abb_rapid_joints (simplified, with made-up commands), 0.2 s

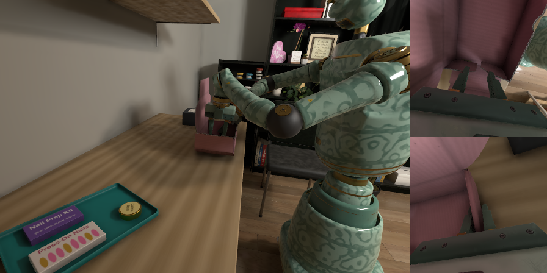R joints 81 30 -91 103 62 -89 108, 577 -100 790, 56 1 -83, 0 -100 -2, 17. L joints 71 20 -55 86 105 -135 11, 565 121 838, 5 -1 -100, -100 1 -5, 41. Torso joints 234. Base. Camera 465 901 1109, 17 -93 -34, -98 -20 5
T_ROB_R: MoveAbsJ [81.0,29.8,-91.2,103.4,61.5,-89.4,108.4], v10, fine, tool0;
T_ROB_R: g_MoveTo 17.1;
T_ROB_L: MoveAbsJ [71.1,19.6,-54.7,86.0,105.5,-135.2,11.1], v10, fine, tool0;
T_ROB_L: g_MoveTo 41.3;
Set_torso [234.5];
Set_base [0.0,0.0,0.0];

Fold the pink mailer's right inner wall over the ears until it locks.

T_ROB_R: MoveAbsJ [80.6,30.0,-91.6,102.5,61.1,-89.2,107.9], v40, fine, tool0;
T_ROB_R: g_MoveTo 10.4;
T_ROB_L: MoveAbsJ [69.5,19.3,-54.3,85.8,102.2,-134.0,9.5], v40, fine, tool0;
T_ROB_L: g_MoveTo 40.8;
Set_torso [233.3];
